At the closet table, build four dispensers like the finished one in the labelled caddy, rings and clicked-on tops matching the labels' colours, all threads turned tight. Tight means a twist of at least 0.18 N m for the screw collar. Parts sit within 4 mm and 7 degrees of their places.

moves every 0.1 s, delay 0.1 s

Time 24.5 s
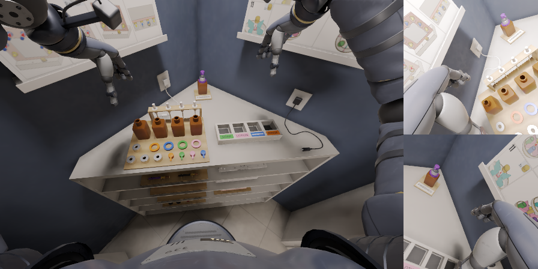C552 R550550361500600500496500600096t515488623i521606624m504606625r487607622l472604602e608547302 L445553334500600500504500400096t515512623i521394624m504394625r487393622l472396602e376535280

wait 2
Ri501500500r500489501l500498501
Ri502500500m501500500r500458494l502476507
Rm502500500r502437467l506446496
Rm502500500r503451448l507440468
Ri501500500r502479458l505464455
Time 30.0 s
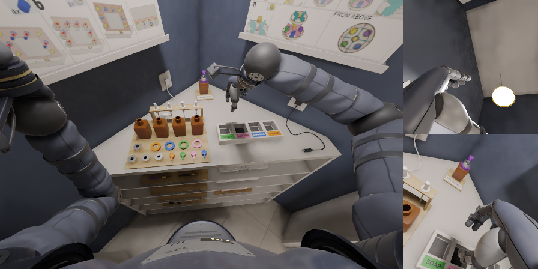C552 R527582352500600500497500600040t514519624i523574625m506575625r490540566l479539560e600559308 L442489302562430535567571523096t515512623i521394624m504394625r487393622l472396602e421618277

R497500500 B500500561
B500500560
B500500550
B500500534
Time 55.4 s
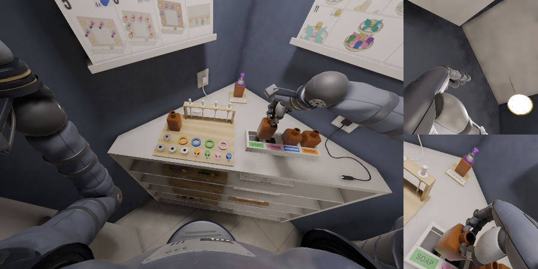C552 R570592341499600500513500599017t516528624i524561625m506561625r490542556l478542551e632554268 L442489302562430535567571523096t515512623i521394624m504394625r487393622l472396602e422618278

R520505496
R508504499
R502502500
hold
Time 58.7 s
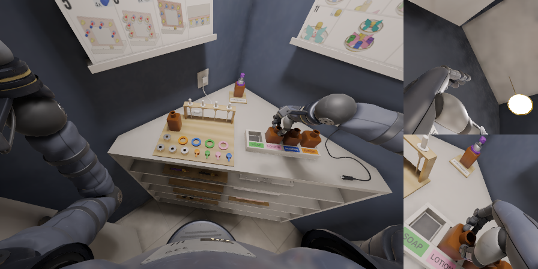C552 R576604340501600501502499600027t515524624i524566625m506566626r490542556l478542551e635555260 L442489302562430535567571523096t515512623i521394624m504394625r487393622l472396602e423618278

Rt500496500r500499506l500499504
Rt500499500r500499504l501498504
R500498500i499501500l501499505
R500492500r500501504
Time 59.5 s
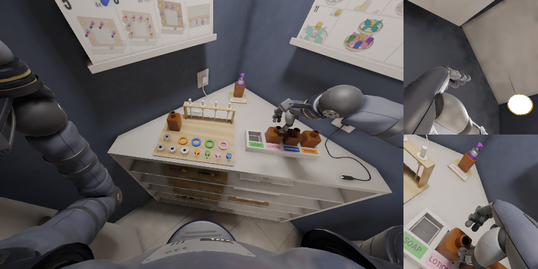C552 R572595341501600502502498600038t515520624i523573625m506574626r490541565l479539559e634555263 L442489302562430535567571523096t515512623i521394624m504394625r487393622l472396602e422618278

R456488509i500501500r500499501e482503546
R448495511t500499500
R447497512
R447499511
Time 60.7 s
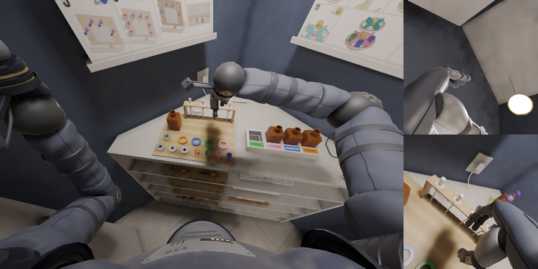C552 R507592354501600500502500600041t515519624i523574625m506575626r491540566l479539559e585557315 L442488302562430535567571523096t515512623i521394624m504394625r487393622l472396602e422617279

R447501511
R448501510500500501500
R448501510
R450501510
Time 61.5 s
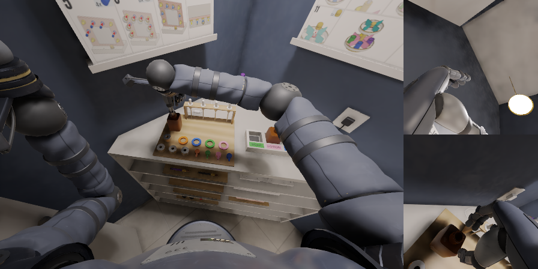C552 R469596361500600500502500600041t515519624i523574625m506575626r491540566l479539559e548557321 L442490302562430535567571523096t515512623i521394624m504394625r487393622l472396602e423618278

R499502501
hold
hold
R500503500t500504500i500496500m500495500
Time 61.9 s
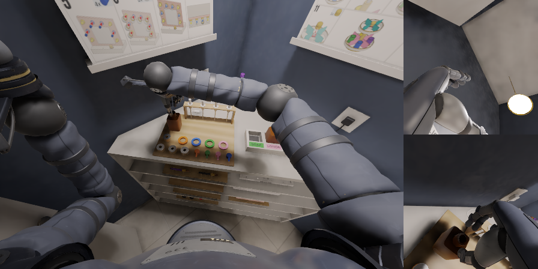C552 R468596362500600500502500600041t515519624i523574625m506575626r491540566l479539559e547557321 L442489302562430535567571523096t515512623i521394624m504394625r487393622l472396602e422618278

R500507501t500505500i500495500
R500512501t500505500i500495500m500494500
R500514500t500504500i500495500m500494500
R500513500t500504500i500495500m500494500
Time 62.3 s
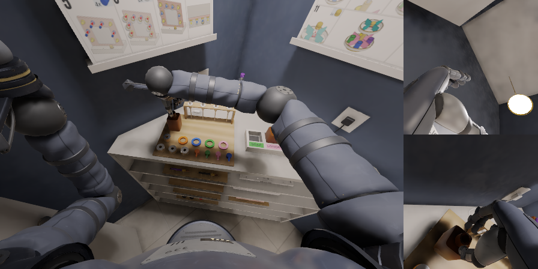C552 R468600362500600500502500600029t515524624i523568625m506568626r491540566l479539559e547559320 L442489302562430535567571523096t515512623i521394624m504394625r487393622l472396602e422618278

R500509500t500504500i500495500m500494500
R501505500t500504500i500495500m500494500
Rt500504500i500495500m500494500
Rt500499500i500495500m500499499
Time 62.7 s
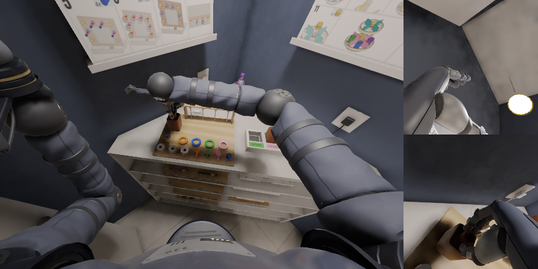C552 R468603362500600500502500600020t515527625i524562626m506562626r491540566l479539559e548560320 L442489302562430535567571523096t515512623i521394624m504394625r487393622l472396602e422618278

Rt500502500i500499500m500498499
Rt500508498i500498499m500496498r500501499l500500499
Rt501514496i499496498m500494498r500500497l500500497
Rt501512497l501500497
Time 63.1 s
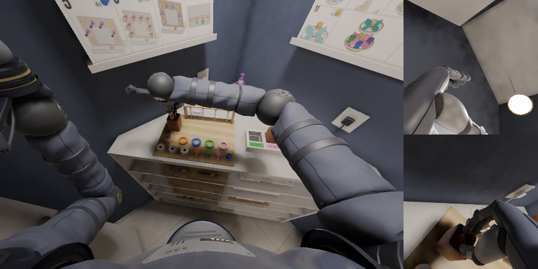C552 R468603362500600500502500600018t516528624i524561625m506561625r491540565l479539558e548560320 L442489302562430535567571523096t515512623i521394624m504394625r487393622l472396602e422618278

Rm500494498r500500497
R500499500i499495499r500500497l501501497
R501493499
R505487498r499500497l500500498
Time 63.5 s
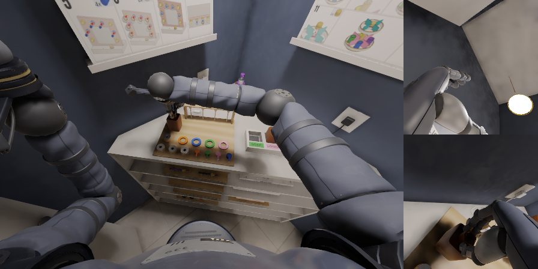C552 R468602362500600500502500600018t516529624i524562626m506561626r491540561l479540554e548560320 L442489302562430535567571523096t515512623i521394624m504394625r487393622l472396602e422618278

R519482496t500510497r499500497l500500498
R534482493
R546486490r500501498l500501498e543498500
R551491489e550503496
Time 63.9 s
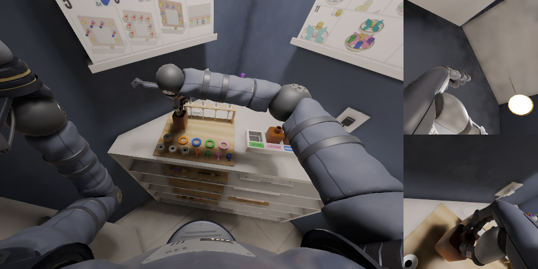C552 R481595359500600501502499600018t516529624i524561626m506561626r490540558l479540552e561557321 L442489302562430535567571523096t515512623i521394624m504394625r487393622l472396602e422617278

R553495489t500513497i499494498m500493497r500501498l500501499
R552497489t500514497i499493498m500492497r500501499l500501499
R552498488t500515496
R552497489r500501499
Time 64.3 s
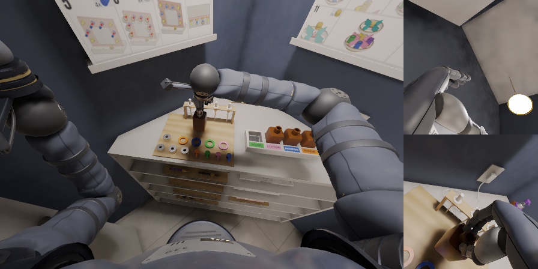C552 R503594354499600501502499600017t516529624i524561626m506561626r490541557l478541551e583558316 L442489302562430535567571523096t515512623i521394624m504394625r487393622l472396602e423618278

R552497489r500501499
R552497489r500501499
R552497488
R552497488
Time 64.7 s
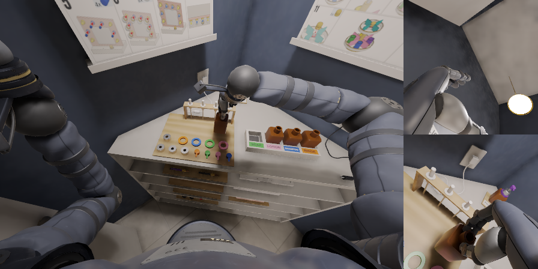C552 R526592349499600501502499600017t516529624i524561626m506561626r490542556l478541551e604557305 L442489302562430535567571523096t515512623i521394624m504394625r487393622l472396602e422618278

R552497489
R552498489
R550499489
R545500490
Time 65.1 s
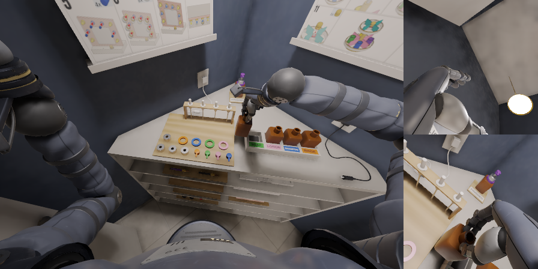C552 R548592344500600500502500600017t516529624i524561626m506561626r490542556l478541551e621556288 L442489302562430535567571523096t515512623i521394624m504394625r487393622l472396602e422618278

R533503493
R520506496
R509504499
hold
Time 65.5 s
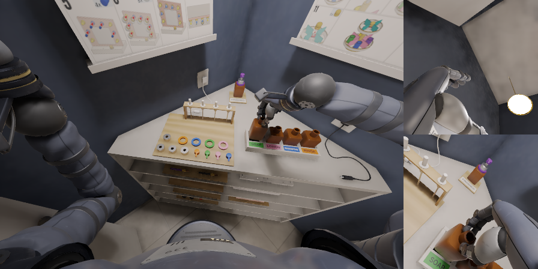C552 R558593342500600500502500600017t516529624i524561626m506561626r490542556l478541551e628556278 L442489302562430535567571523096t515512623i521394624m504394625r487393622l472396602e422618278

hold
hold
R500500500
R500501500500498499500
R500503500501496499500
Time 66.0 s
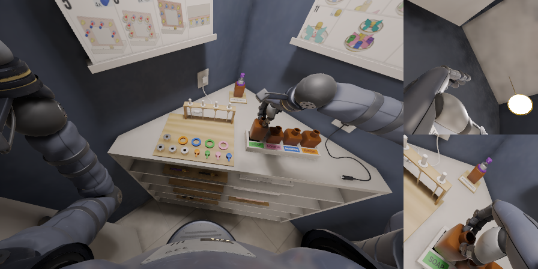C552 R558593342500600500502500600017t516529624i524561626m506561626r490542556l478541551e628556278 L442489302562430535567571523096t515512623i521394624m504394625r487393622l472396602e422618278

R500504500502495500500
R500505499502495500500
R500505499502496500500
R500506500
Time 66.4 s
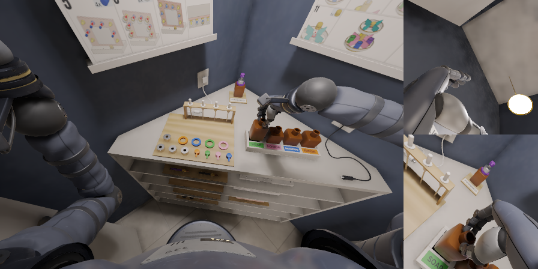C552 R558595342500600503495497600017t516529624i524561626m506561626r490542556l478541551e629556275 L442489302562430535567571523096t515512623i521394624m504394625r487393622l472396602e422618278

R500506500
R500506500
R500506500
R500505500
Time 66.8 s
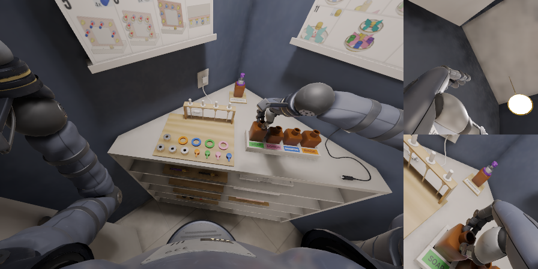C552 R558598342500600503494497600017t516529624i524561626m506561626r490542556l478541551e629557275 L442489302562430535567571523096t515512623i521394624m504394625r487393622l472396602e423618278

R500505500
R500506500
R500506499
R500505500
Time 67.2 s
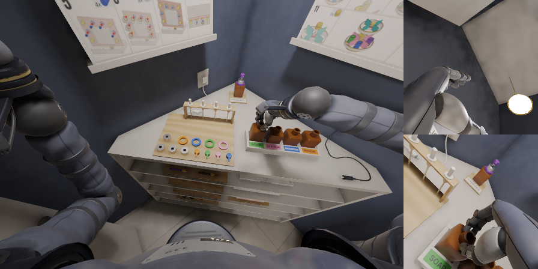C552 R558600343500600503494497600017t516529624i524561626m506561626r490542556l478541551e629558274 L442489302562430535567571523096t515512623i521394624m504394625r487393622l472396602e423618278

R500505500
R500506500
R500505500
hold
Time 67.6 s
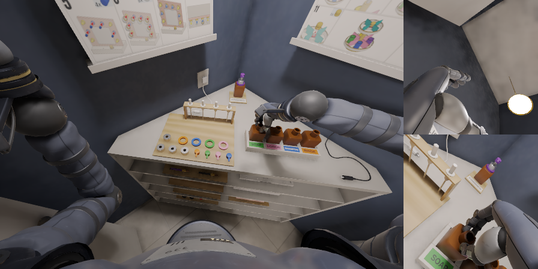C552 R558603343500600503494497600017t516529624i524561626m506561626r490542556l478541551e629559274 L442489302562430535567571523096t515512623i521394624m504394625r487393622l472396602e422618278

hold
Rt500511497i499494498m500494498
R500502500t500504499i500498499m500498499
Rt500499500i500501500m500501500
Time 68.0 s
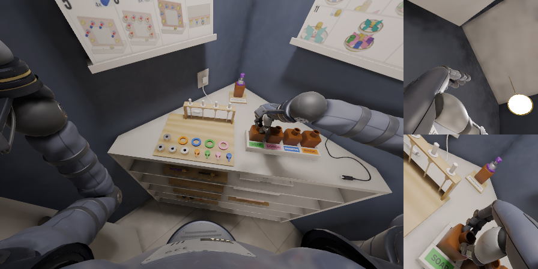C552 R558603343500600504494496600018t516529624i524561625m506561626r490542556l478541551e629559274 L442489302562430535567571523096t515512623i521394624m504394625r487393622l472396602e423618278

Rt500498500i500502500m500502500
Rt500497500i500503500m500503500
Rt500496500i500504500m500504500
Rt500492500i500510500m500511500r500498503l501498502
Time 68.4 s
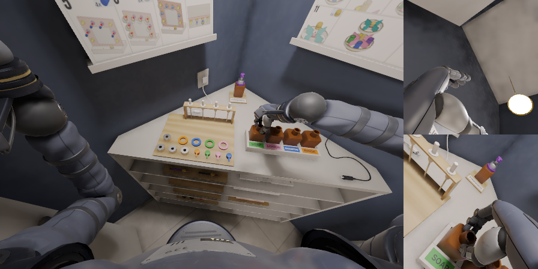C552 R558604343500600503494497600025t515525624i524565626m506565626r490542556l478541551e629559274 L442489302562430535567571523096t515512623i521394624m504394625r487393622l472396602e422618278

Rt500495500m500509500r500498506l500498505
Rm500506499l500499504
Rl500500503
R500498500r500500502
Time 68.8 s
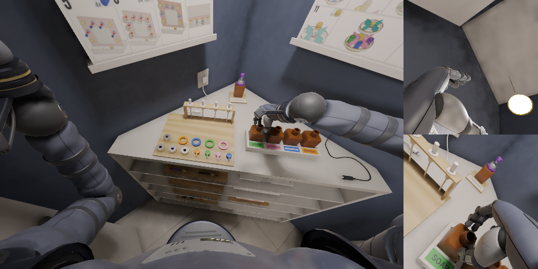C552 R558603343500600503494497600038t515520624i524573626m507574625r490540562l478540555e629559274 L442489302562430535567571523096t515512623i521394624m504394625r487393622l472396602e423618278

R500492500r500500502l500500502
R499485499r500500502
R494486498r500500502l500500502
R486492497500501500500t500496500i500504500m500504500r500500502
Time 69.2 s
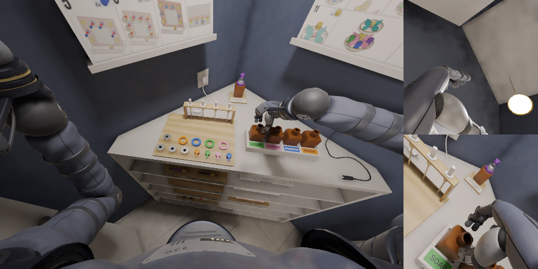C552 R557599342500600504494496600039t515520624i524573626m507574625r490540564l478540558e629558275 L442489302562430535567571523096t515512623i521394624m504394625r487393622l472396602e422618278

R472506494499503500500t500494500i500506500m500506500r500500502l501500502
R460518492498504500500
R453525490498505500500m500502500
R452527489499505500500
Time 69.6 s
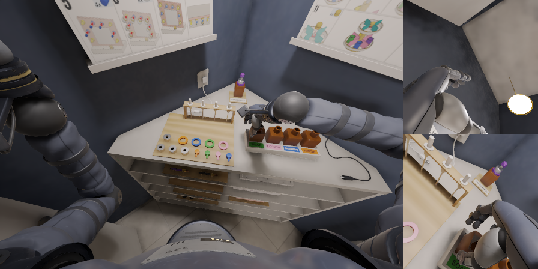C552 R542605339500600501499499600050t515514624i524579626m507580625r490540566l479539559e620563289 L442489302562430535567571523096t515512623i521394624m504394625r487393622l472396602e422618278

R454527489499504500500
R459526490499504500500
R470522493499503500500
R483517496
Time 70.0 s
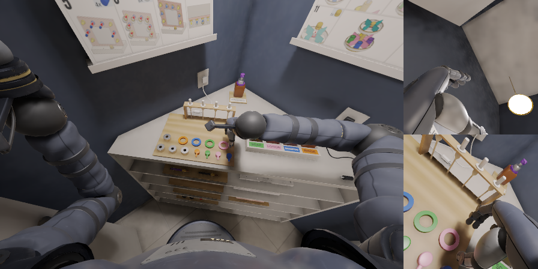C552 R525616335501600500505500600050t515514624i524579626m507580625r490540566l479539559e605572301 L442489302562430535567571523096t515512623i521394624m504394625r487393622l472396602e423618278

R493509498
R498503499
hold
hold
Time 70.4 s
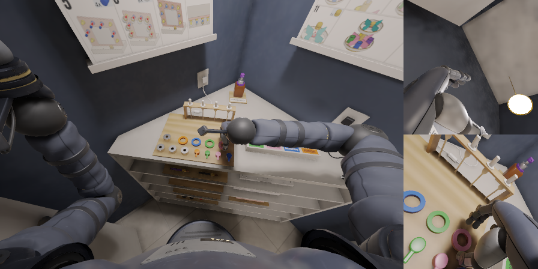C552 R523618335500600500505500600050t515514624i524579626m507580625r490540566l479539559e602574302 L442489302562430535567571523096t515512623i521394624m504394625r487393622l472396602e422618278

R501505500
R501509500500501501500
R501511500
R500510500t500505500i500496500m500496500
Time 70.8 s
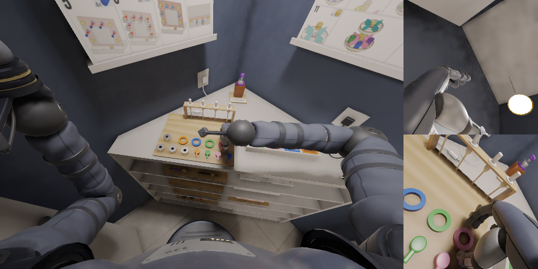C552 R523621335500600500506500600050t515514624i524579626m507580625r490540566l479539559e603575302 L442489302562430535567571523096t515512623i521394624m504394625r487393622l472396602e422618278

R500507500t500506500i500495500m500495500
R499503500i500494500m500495500
Rt500505500i500494500m500495500
R500503500i500494500m500495500
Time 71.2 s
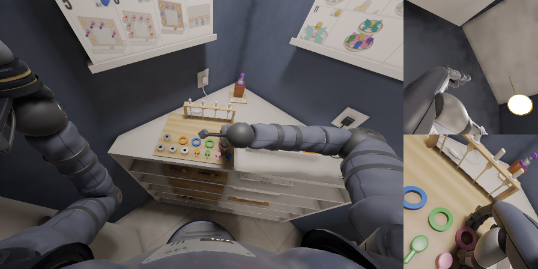C552 R523622335499600500506500600041t515518625i524574626m507573625r490540566l479539559e603576302 L442489302562430535567571523096t515512623i521394624m504394625r487393622l472396602e423618278

Rt500505500i500494500m500495500
Rt500501500i500493500m500501500
Ri499496500
Rt501506499i499497499m500497499r500500499
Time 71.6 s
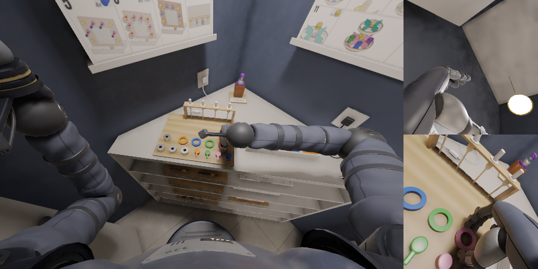C552 R523622335499600501506500600040t515517625i524571626m507572625r490540566l479539559e603576301 L442489302562430535567571523096t515512623i521394624m504394625r487393622l472396602e423618278

R500503498t501510498i499496498m500495499r500500497l500500497
R501497499
R501488499i499495499r500500497
R503472500t501508499r500500497l501500498
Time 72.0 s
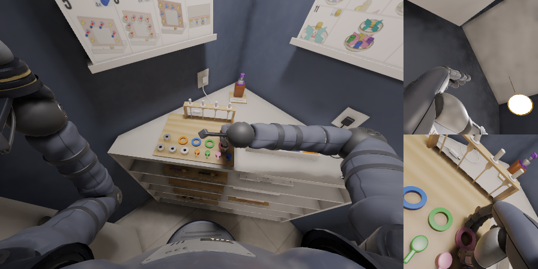C552 R523620334500600500506500600037t515519624i524571625m507571625r490540563l479540557e603575301 L442489302562430535567571523096t515512623i521394624m504394625r487393622l472396602e422618278

R508460501500500499500t501507499l501501498
R516456501501500499500t500506500i500496500m500497500r500501497l500500498
R525459502501499498500l500501498
R535467503501500498500r499501499
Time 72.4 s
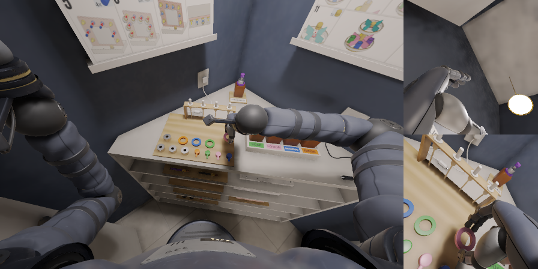C552 R530603335501600501506499600038t515518625i524571626m507571626r491541560l479540554e609565300 L442489302562430535567571523096t515512623i521394624m504394625r487393622l472396602e423618278

R542475503502500498500
R546484504502500498500
R548490504502500497500
R549495504502500497500
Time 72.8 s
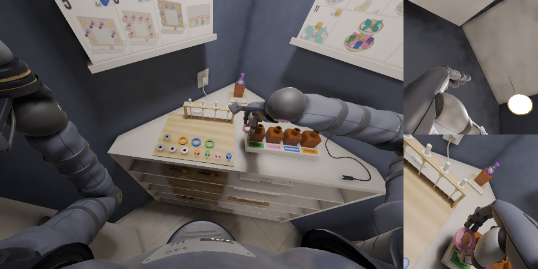C552 R549595337504600504506496600038t515518625i524571626m507571626r490541559l479541553e623559286 L442489302562430535567571523096t515512623i521394624m504394625r487393622l472396602e422618278

R549497504502500497500
R547499504502500497500
R543500504502500498500t501508499i499496499m499497499
R531503503502500498500r500501499
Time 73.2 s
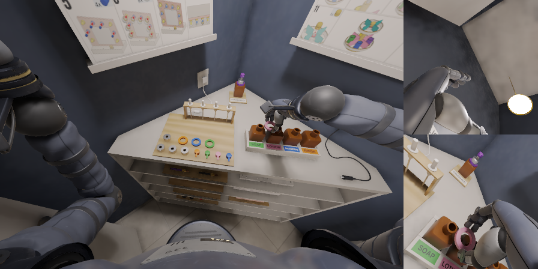C552 R569595339508599507505493600038t515518625i524571626m506571626r490541559l479541553e633556267 L442489302562430535567571523096t515512623i521394624m504394625r487393622l472396602e422618278

R518506501t501507499
R508505501m500498499
Rr500500501
R500500500i500497499l500500501
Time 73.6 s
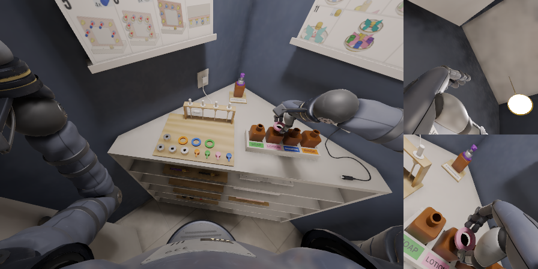C552 R575596339509599508505492600038t515518625i524571626m506571625r490542559l479541553e634555263 L442489302562430535567571523096t515512623i521394624m504394625r487393622l472396602e422618278

hold
hold
hold
R500501500501500499500
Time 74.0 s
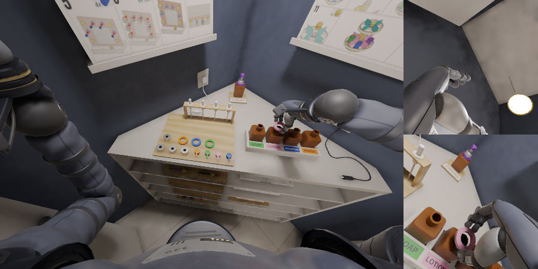C552 R574596339509599508505492600038t515518625i524571625m506571625r490542560l478541554e634555263 L442489302562430535567571523096t515512623i521394624m504394625r487393622l472396602e422618278

R501502500
R501504500
R501504500t500506499
R501503501
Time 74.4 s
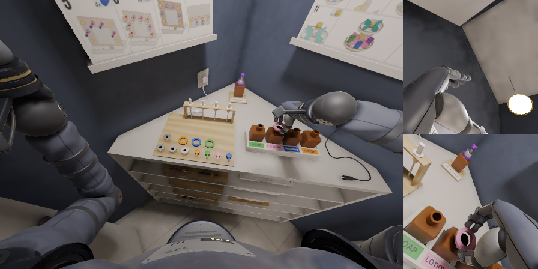C552 R575598339510599509505491599038t515518625i524571625m506571625r490542560l478541554e634555262 L442489302562430535567571523096t515512623i521394624m504394625r487393622l472396602e422618278

R501503501
R501503501
R502502501
R501503501499500501500
